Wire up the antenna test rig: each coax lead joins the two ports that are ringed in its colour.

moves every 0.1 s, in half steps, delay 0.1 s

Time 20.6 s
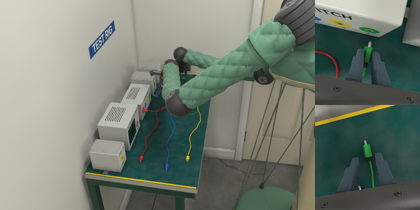C535 R529770709509591540598500478028e639729634 L484767648459591509521500598014e515692519

R505534513 L482498498
R504530511 L483496500
R503518508 L487496500
R501508504 L485496501
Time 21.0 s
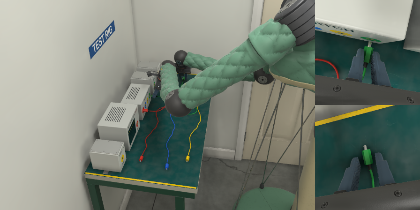C535 R529777712509591540598500478028e639729634 L480767648460591510522499597014e514691519

R501500497500500500472 L482496502
R501496496 L478496503
L476496504
L478496503501500504500
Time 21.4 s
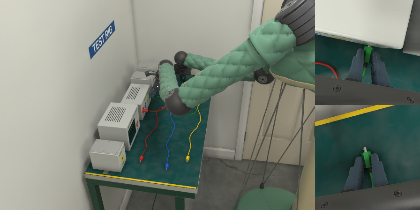C535 R530778712509591540598501478014e639729634 L478767648461592509522500597014e514691520

hold
L492496501e497492510
L499496498
L501496497
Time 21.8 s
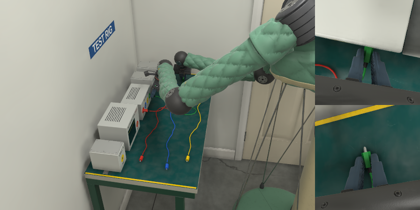C535 R529778713509591540598500478014e638729634 L478767648461591509522500598014e514690520

L505496496
hold
hold
R501482497500496500500 L503496497500500500514
